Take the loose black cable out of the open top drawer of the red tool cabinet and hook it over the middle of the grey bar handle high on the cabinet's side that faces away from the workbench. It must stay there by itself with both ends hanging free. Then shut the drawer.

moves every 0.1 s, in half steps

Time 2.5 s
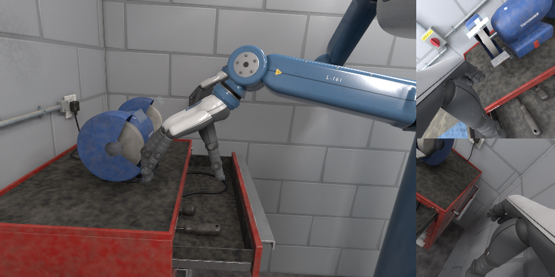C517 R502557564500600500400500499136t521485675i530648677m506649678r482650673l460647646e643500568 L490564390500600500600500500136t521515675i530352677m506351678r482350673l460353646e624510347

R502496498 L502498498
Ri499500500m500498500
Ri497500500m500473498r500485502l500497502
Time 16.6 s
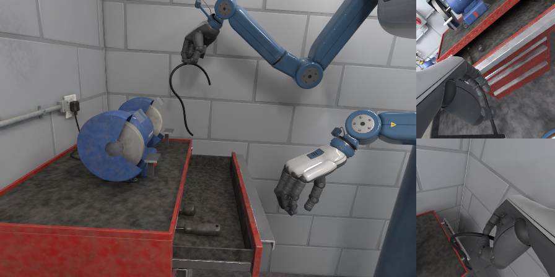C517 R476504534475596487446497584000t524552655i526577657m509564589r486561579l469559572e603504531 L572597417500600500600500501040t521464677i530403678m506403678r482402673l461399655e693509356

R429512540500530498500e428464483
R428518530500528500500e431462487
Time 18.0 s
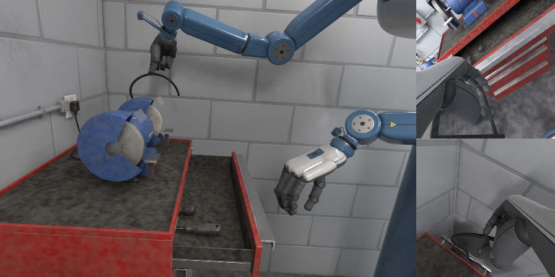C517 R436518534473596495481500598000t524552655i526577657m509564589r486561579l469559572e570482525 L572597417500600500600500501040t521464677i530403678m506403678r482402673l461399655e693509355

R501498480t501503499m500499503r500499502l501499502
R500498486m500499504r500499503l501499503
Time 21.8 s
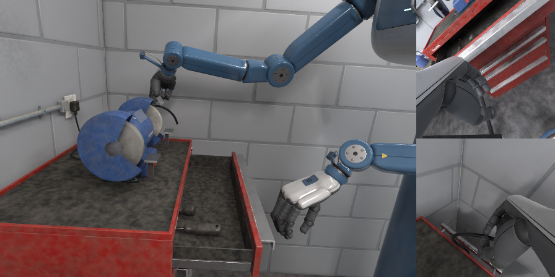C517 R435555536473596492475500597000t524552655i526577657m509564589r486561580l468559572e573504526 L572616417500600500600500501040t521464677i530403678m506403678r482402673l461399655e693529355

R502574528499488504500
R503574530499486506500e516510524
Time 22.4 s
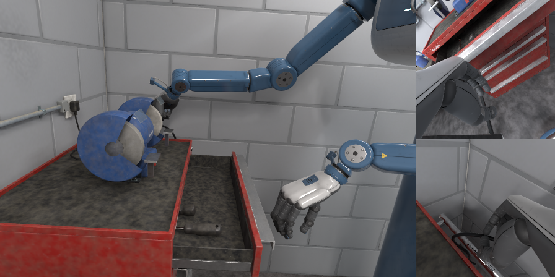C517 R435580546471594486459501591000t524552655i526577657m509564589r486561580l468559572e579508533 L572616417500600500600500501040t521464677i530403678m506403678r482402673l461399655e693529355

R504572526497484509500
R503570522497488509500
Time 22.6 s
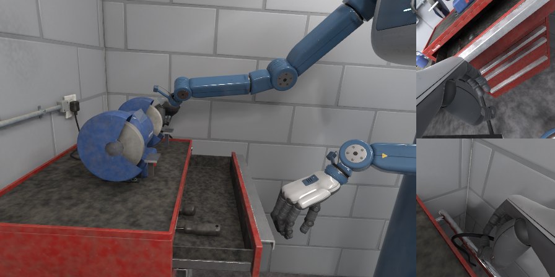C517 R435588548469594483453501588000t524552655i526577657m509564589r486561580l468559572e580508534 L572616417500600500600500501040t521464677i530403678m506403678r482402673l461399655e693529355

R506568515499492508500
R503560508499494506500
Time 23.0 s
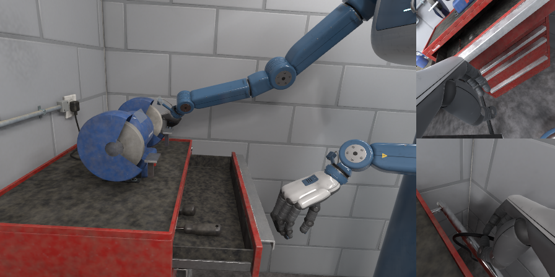C517 R435601550467592480450501586000t524552655i526577657m509564589r486561580l468559572e577507532 L572616417500600500600500501040t521464677i530403678m506403678r482402673l461399655e693529355

R504528497501500504500
R503516495
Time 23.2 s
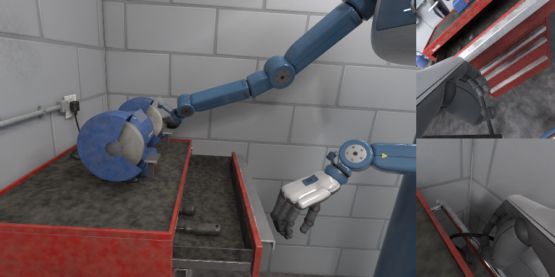C517 R435604550466592480449500586000t524552655i526577657m509564589r486561580l468559572e576506531 L572616417500600500600500501040t521464677i530403678m506403678r482402673l461399655e693529355

R506510497
R504504499t501506498i501494497r500501499
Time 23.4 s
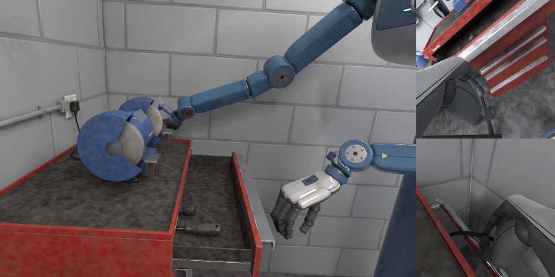C517 R435605550466592480450500586000t524552655i526577657m509564589r486561580l468559572e575505530 L572616417500600500600500501040t521464677i530403678m506403678r482402673l461399655e693529355

Rt501504499i501495498m500500501l501500501
Rt501503499i501496498m500499503r500499502l501499502
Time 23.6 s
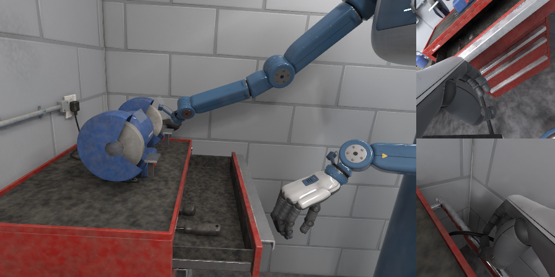C517 R435606550466592480450500586000t524552655i526577658m509564589r486561579l468559572e575505530 L572616417500600500600500501040t521464677i530403678m506403678r482402673l461399655e693529355

Rm500499504r500498503l501499503
Rm500499504r500498503l501499503
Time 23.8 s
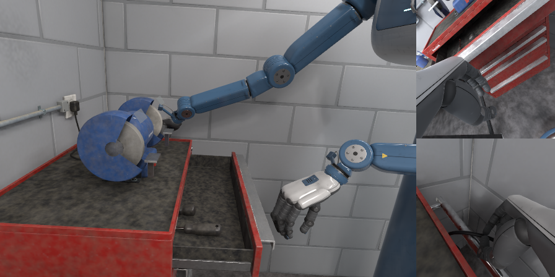C517 R435606550466592480450500586000t524552655i526577658m509563592r486560582l469558574e575505530 L572616417500600500600500501040t521464677i530403678m506403678r482402673l461399655e693529355

Rr500499502
Rt500503499m500500502r500500502l501500502
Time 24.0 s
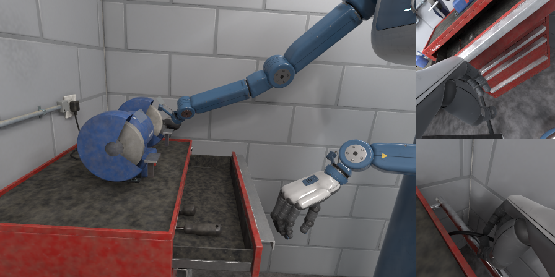C517 R435606550466592480450500586000t524552655i526577658m509563593r486559583l469558575e575505530 L572616417500600500600500501040t521464677i530403678m506403678r482402673l461399655e693529355

R502494498t500500499i500501498m500500503r500499503l501500502
R502492498t500493500i499510499m500499507r500500505l500500504
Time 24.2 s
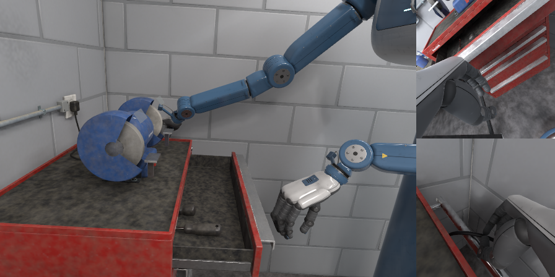C517 R435606550466592480450500586000t524551655i526578657m509563595r486559585l469558577e575505530 L572616417500600500600500501040t521464677i530403678m506403678r482402673l461399655e693529355

Rt500489500i498516499m499500506r500500506l501498507
R504490499t500489501i498514500m499501506r500501505l501498506
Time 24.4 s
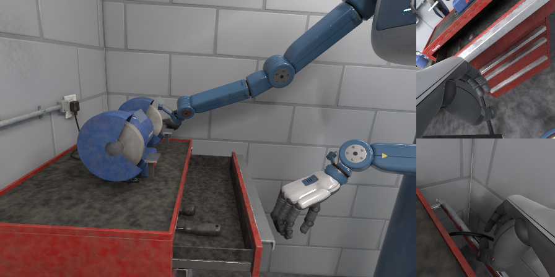C517 R435605550466592480450500586006t524546655i526586656m509562600r486559588l469557580e575505530 L572616417500600500600500501040t521464677i530403678m506403678r482402673l461399655e693529355

R506484499t500494500m500500503r500500503l501498504
R506476499m500500503r500499502l500500502
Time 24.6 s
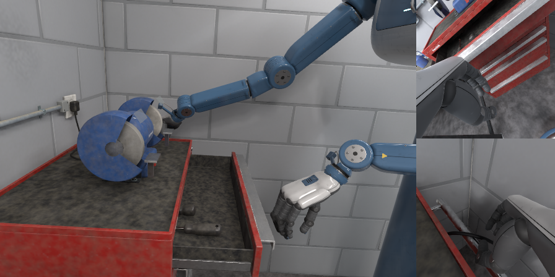C517 R435604550466592480450500586016t524540655i525593656m509563602r486559591l470556583e576506531 L572617417500600500600500501040t521464677i530403678m506403678r482402673l461399655e693529355

R510464500m500500503l500500501
R514448500m500500503r500499502
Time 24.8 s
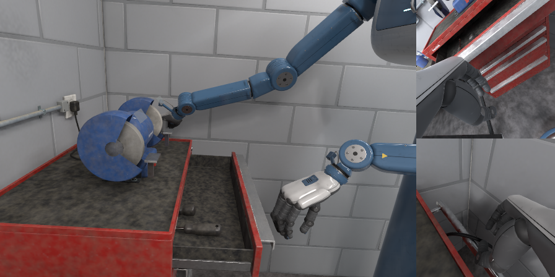C517 R436599550466592481450500587017t524540655i524594656m509562604r486558592l469556584e579508532 L572617417500600500600500501040t521464677i530403678m506403678r482402673l461399655e693529355

R527434502500496500500r500499502e545522541
R539428504498492500500e558524556
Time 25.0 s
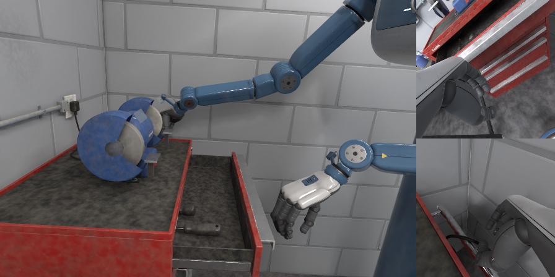C517 R438594551466592481450499586017t524540655i524594656m509562605r486558593l470556584e585511537 L572617417500600500600500501040t521464677i530403678m506403678r482402673l461399655e693529355

R556426505498488500500e571526564
R568426505496486501500
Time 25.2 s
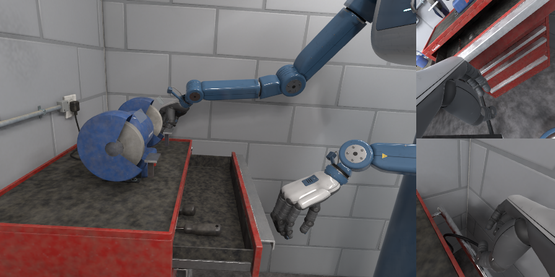C517 R443587551466592480447499585016t524540655i524594656m509562606r486557594l470556584e593514543 L572617417500600500600500501040t521464677i530403678m506403678r482402673l461399655e693529355

R576434506496482503500
R578446508496480503500
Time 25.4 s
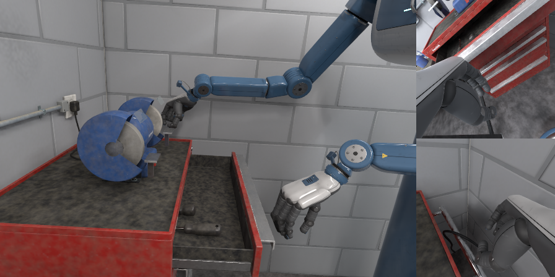C517 R454578552467591477441499581016t524540655i524594656m509562606r486557594l470556584e603517551 L572616417500600500600500501040t521464677i530403678m506403678r482402673l461399655e693529355

R572460507496482501500
R559468505496486501500
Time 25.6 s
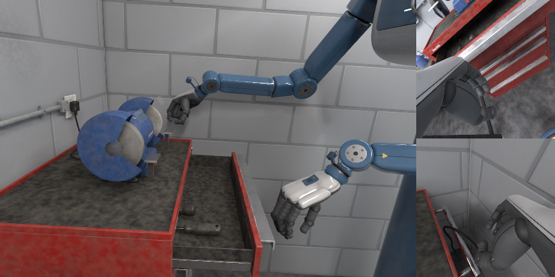C517 R461574553467591474436499577016t524540655i524594656m509562606r486557594l470556584e611518557 L572616417500600500600500501040t521464677i530403678m506403678r482402673l461399655e693529355

R543478501496490501500e535492541
R526486500498492498500
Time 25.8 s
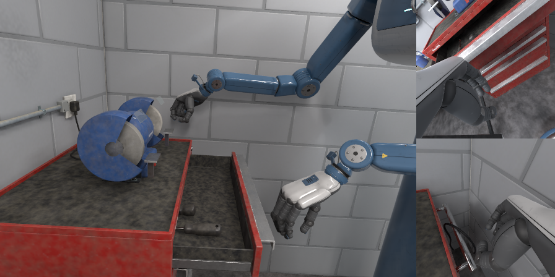C517 R465572553468591473434499575016t524540655i524594656m509562606r486557594l470556584e616517562 L572616417500600500600500501040t521464677i530403678m506403678r482402673l461399655e693529355

R514492500498494498500
hold
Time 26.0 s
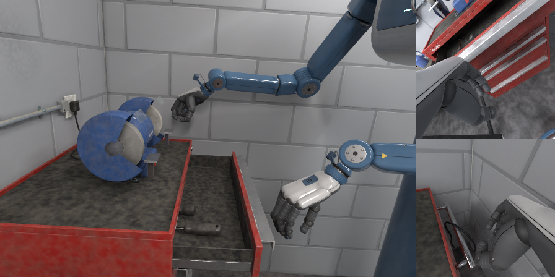C517 R466572553469591472433500574016t524540655i524594656m509562606r486557594l470556584e618517564 L572616417500600500600500501040t521464677i530403678m506403678r482402673l461399655e693529355

hold
hold
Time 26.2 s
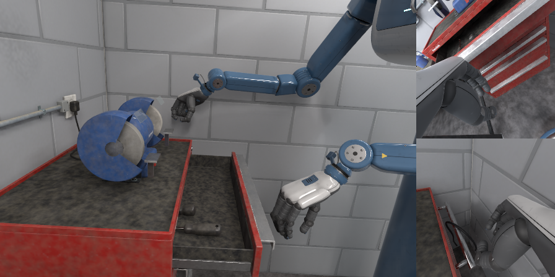C517 R466572553469591471433500574016t524540655i524594656m509562606r486557594l470556584e618516564 L572617417500600500600500501040t521464677i530403678m506403678r482402673l461399655e693529355

hold
L489496498
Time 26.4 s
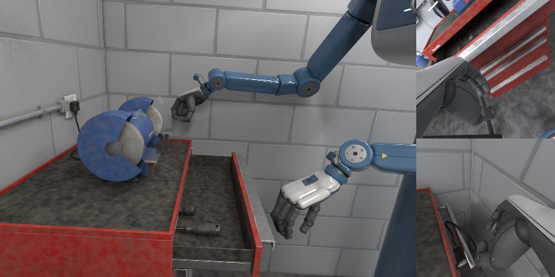C517 R466572553469591471433500574016t524540655i524594656m509562606r486557594l470556584e618516564 L572616417500600500600500501040t521464677i530403678m506403678r482402673l461399655e693529355

L473494498
L459492498
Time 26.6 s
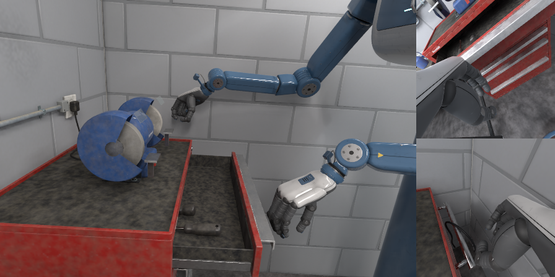C517 R466572553469591471433500574016t524540655i524594656m509562606r486557594l470556584e618516564 L568616417500600500600500501040t521464677i530403678m506403678r482402673l461399655e691530356

L451494498
L439494498
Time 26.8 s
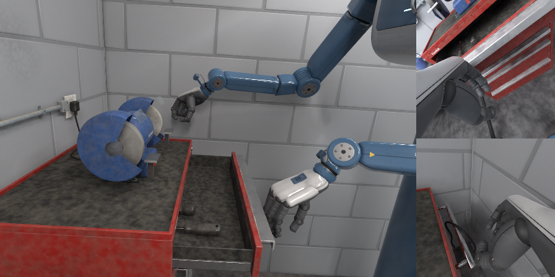C517 R466572553469591471433500574016t524540655i524594656m509562606r486557594l470556584e618516564 L563616417501600500600499501038t521464677i530403678m506406677r482402673l461399655e686532356

L431496499
L421494499m500495501e424518504
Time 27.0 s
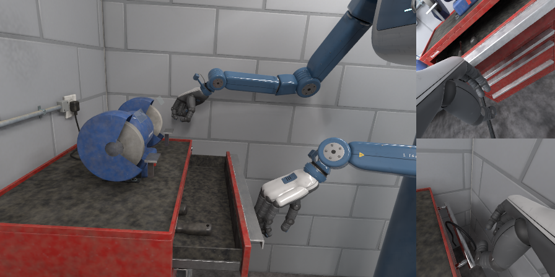C517 R466572553469591471433500574016t524540655i524594656m509562606r486557594l470556584e618516564 L555616417500600500600500501038t521464677i530403678m506407677r482402673l461399655e681533357

L418494497m500494501
L418494497
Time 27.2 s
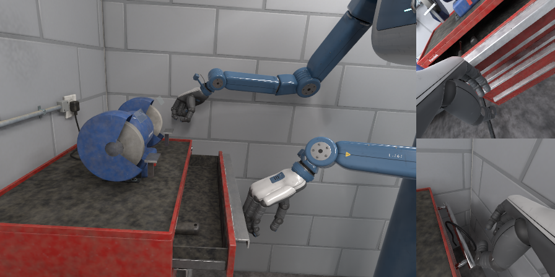C517 R466572553469591471433500574016t524540655i524594656m509562606r486557594l470556584e618516564 L547616417500600500600500501039t521464677i530403678m506405677r482402673l461399655e673535358

L421494499m499494501e424510506
R504496497 L423494498m499495501e410504484
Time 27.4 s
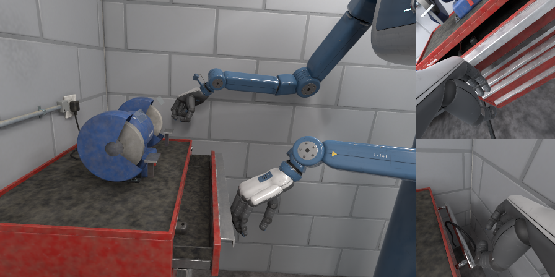C517 R465572553469591471433500574016t524540655i524594656m509562606r486557594l470556584e618516564 L538616417501600500600499501040t521464677i530403678m506404678r482402673l461399655e665536359

L422492496m499495501e407500478
L424492496e418500493
